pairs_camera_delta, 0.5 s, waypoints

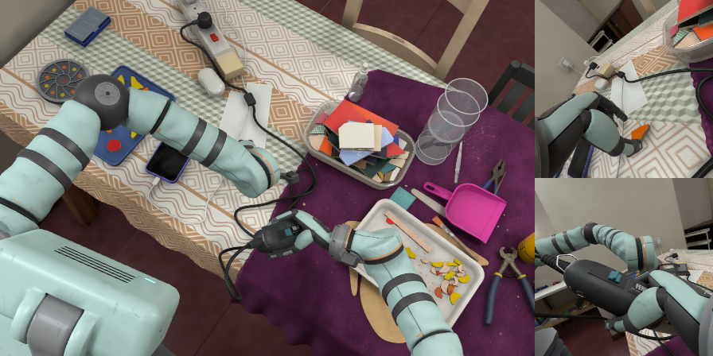R 1 111 1052, -90 41 12, -36 -89 29, 13, tips 12 14 106, 21 47 104, 5 33 91. L -43 -21 1255, -6 44 90, 22 88 -41, 22, tips 13 -16 105, 13 -65 105, 5 -36 63. Base. Camera 1155, 7 -44 -90

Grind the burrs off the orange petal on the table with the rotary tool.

R: position x=+0 y=-1 z=+0 rotation rx=+0.0 ry=+0.3 rz=-0.1 grip=-13 thumb thumb_x=+3 thumb_y=+15 thumb_z=-1 index index_x=-4 index_y=-14 index_z=-6 middle middle_x=+1 middle_y=-3 middle_z=-4 | L: position x=-1 y=+2 z=+1 rotation rx=-0.1 ry=-0.3 rz=-0.3 grip=-17 thumb thumb_x=+1 thumb_y=-9 thumb_z=-1 index index_x=+1 index_y=+12 index_z=-1 middle middle_x=+0 middle_y=+0 middle_z=-1 | base forward=+0 left=+0 turn_left=+0.0
